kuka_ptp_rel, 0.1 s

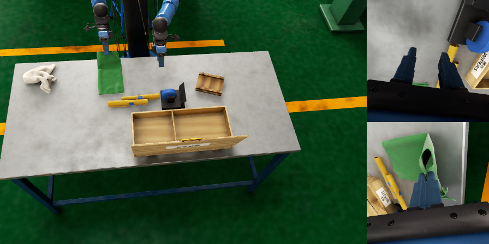R joints -8 -38 124 -7 -53 -78, 325 -203 948, 56 -2 -83, -83 3 -56, 3. L joints -21 5 107 -4 -101 -70, 473 79 1007, 20 -1 -98, 98 0 20, 40. Torso joints 836. Base. Camera 1534 -88 2312, -46 15 -88, 18 98 8

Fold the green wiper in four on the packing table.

R: PTP_REL {A1 0.34, A2 2.37, A3 0.75, A4 0.55, A5 -5.35, A6 -0.93}
R: GRIP(0.0)
